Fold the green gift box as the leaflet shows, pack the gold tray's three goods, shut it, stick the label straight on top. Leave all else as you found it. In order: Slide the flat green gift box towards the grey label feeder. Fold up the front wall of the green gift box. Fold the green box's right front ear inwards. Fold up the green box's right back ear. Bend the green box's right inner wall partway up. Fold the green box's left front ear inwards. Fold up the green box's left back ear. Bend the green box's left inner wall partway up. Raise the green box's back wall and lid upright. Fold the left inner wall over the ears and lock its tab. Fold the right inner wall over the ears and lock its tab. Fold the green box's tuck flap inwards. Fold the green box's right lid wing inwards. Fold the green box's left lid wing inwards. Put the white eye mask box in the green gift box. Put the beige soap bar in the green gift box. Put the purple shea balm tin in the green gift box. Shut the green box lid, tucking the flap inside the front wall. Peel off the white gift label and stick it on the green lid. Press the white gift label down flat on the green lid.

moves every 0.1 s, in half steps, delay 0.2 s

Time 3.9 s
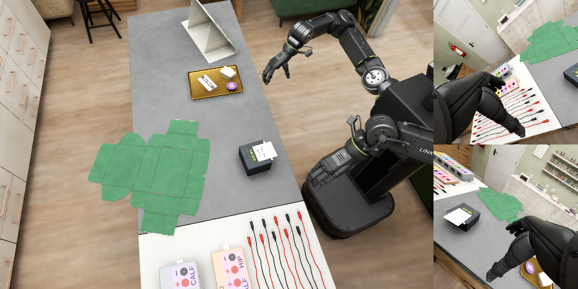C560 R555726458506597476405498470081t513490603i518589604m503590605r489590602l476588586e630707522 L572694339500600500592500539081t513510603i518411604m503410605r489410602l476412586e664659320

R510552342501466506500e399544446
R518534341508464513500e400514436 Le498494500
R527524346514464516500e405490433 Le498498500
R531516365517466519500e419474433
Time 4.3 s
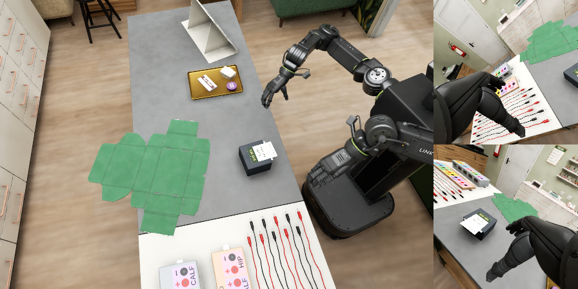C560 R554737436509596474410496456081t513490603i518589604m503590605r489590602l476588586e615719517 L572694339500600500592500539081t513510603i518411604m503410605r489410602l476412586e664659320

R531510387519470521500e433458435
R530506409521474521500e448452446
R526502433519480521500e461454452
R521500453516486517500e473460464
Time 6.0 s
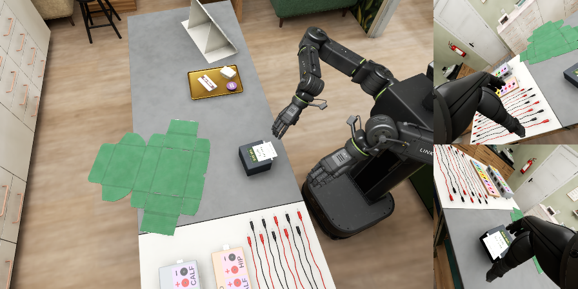C560 R561740407494600494427492432081t513490603i518589604m503590605r489590602l476588586e596709499 L572694339500600500592500539081t513510603i518411604m503410605r489410602l476412586e664659320

L543572468499516504500e537532427
L561602455499522506500e551554392
L568614450499524506500e554570383
R504498499 L570616450499526506500
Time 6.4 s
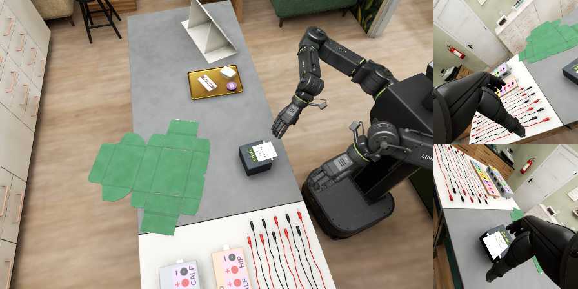C560 R561740407494600494427492432081t513490603i518589604m503590605r489590602l476588586e596709499 L575700336499600499594501535081t513510603i518411604m503410605r489410602l476412586e667660316

L570616452499526506500
L570616454499526506500e561590406
L570616454499526506500e564598415
L568618452499526506500e565612419
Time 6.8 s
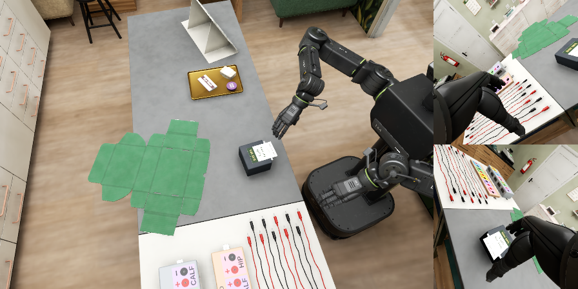C560 R561740407494600494427492432081t513490603i518589604m503590605r489590602l476588586e596709499 L586718328495600499597505522081t513510603i518411604m503410605r489410602l476412586e676671298

L566612453499524506500e565614431
L549580467499518504500
L529544482
hold
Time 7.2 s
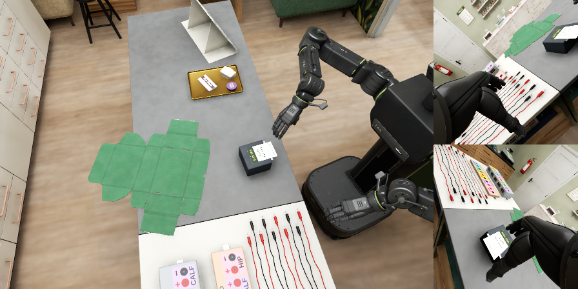C560 R561740407494600494427492432081t513490603i518589604m503590605r489590602l476588586e596709499 L596737321491600499599509508081t513510603i518411604m503410605r489410602l476412586e686687285

L504504501
hold
hold
hold
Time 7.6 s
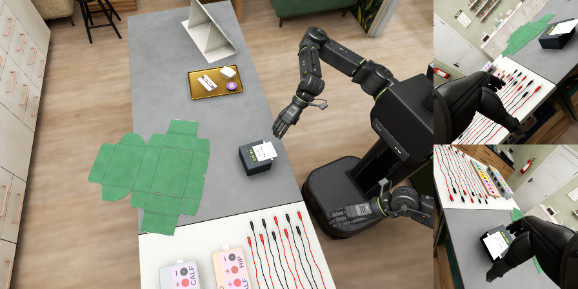C560 R561740407494600494427492432081t513490603i518589604m503590605r489590602l476588586e596709499 L598740319491600499599509505081t513510603i518411604m503410605r489410602l476412586e690693281

hold
hold
L504498501
hold
hold
L502498500
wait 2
B502501497
B508502487
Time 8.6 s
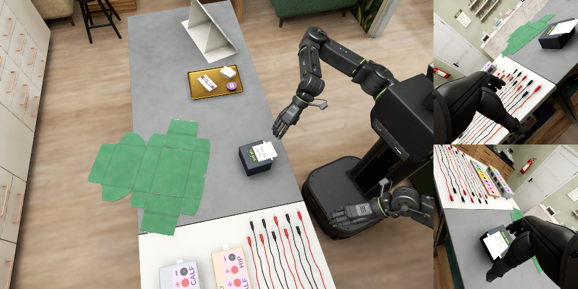C560 R561740407494600494427492432081t513490603i518589604m503590605r489590602l476588586e596709499 L598740319491600500599509505081t513510603i518411604m503410605r489410602l476412586e691693281

B516505472
B525507457
B533510445
B539511436
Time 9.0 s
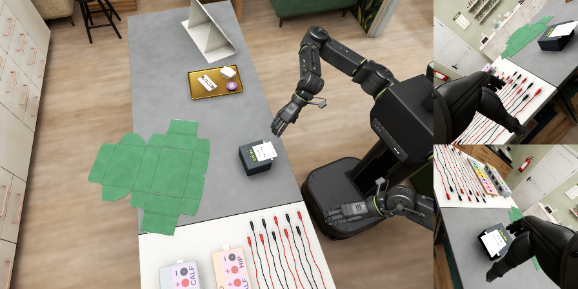C560 R559740410493600494425491435081t513490603i518589604m503590605r489590602l476588586e597709500 L593740321491600500600509501081t513510603i518411604m503410605r489410602l476412586e683693279

B543512429
B545511425
B546511424
B544511426
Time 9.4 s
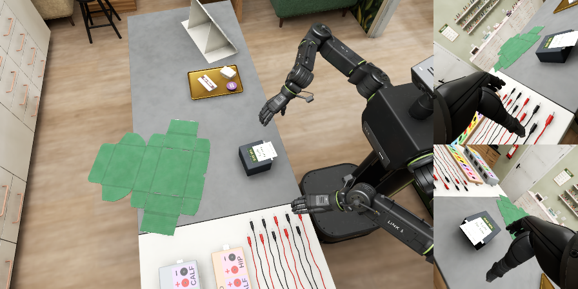C560 R548740423493600496414492450081t513490603i518589604m503590605r489590602l476588586e602709506 L565740330491600502598509483081t513510603i518411604m503410605r489410602l476412586e647693273

B540511432
B535510440
B529508451
B521506464
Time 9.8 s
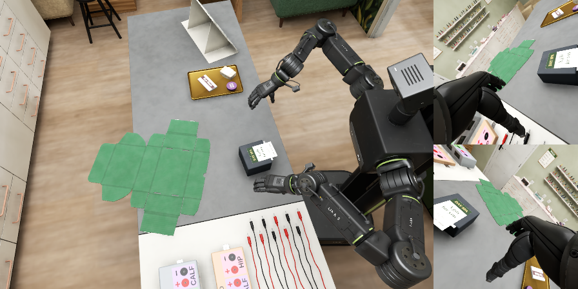C560 R539740443492600497405492469081t513490603i518589604m503590605r489590602l476588586e609709512 L535740348492600503592509463081t513510603i518411604m503410605r489410602l476412586e604693275

B512504479
hold
hold
hold
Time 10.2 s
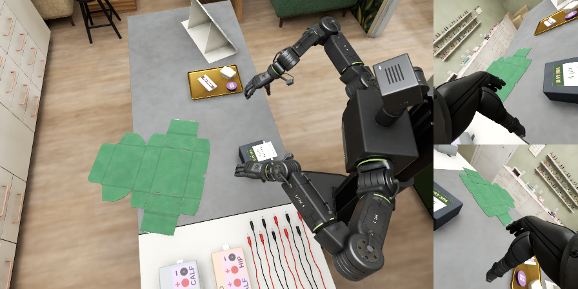C560 R536740453492600498402492480081t513490603i518589604m503590605r489590602l476588586e614709514 L522740359492600504588509453081t513510603i518411604m503410605r489410602l476412586e582693279

hold
hold
hold
Li499500500m500511500r500504501
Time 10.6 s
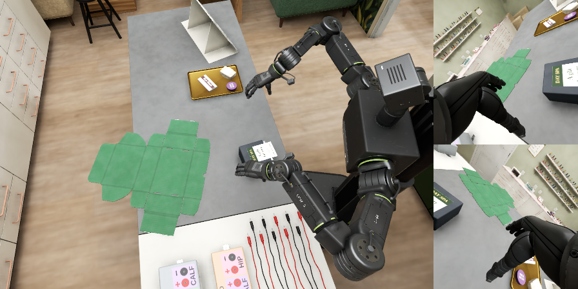C560 R537740453492600498402491480081t513490603i518589604m503590605r489590602l476588586e614709514 L523740359492600504588509453081t513510603i518411604m503410605r489410602l476412586e582693279

Li497500500m500533492r500524499l501513505
Li496500500m501547473r501550481l504539502
Li496500500m502538461r502549459l506553481
Lm502519467r502528457l505539461
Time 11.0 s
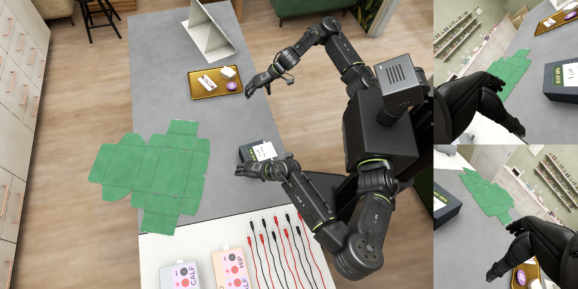C560 R536740453492600498402492480081t513490603i518589604m503590605r489590602l476588586e614709514 L522740359492600504588509453080t513510603i517411604m503425604r489418603l477415587e582693279

Lm501505483r501507473l502516466
Ll500500483
Lr500500497l500498495
Lm500500499l500499497
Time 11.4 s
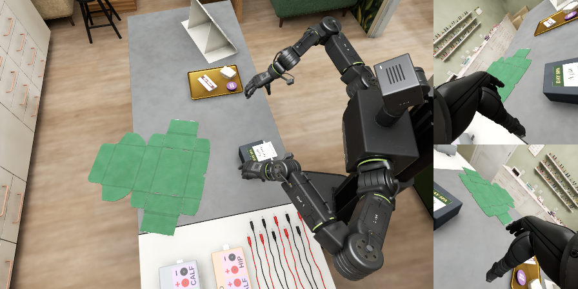C560 R536740453492600498402492480081t513490603i518589604m503590605r489590602l476588586e614709514 L522740359492600504588509453060t513511603i513412604m505463564r491466559l482469556e582693279

Ri499500500m500489500r500496501
Ri497500500m500467492r500476499l501487505
Ri496500500m501453473r501450481l504461502
Ri496500500m502461461r502451459l506447481
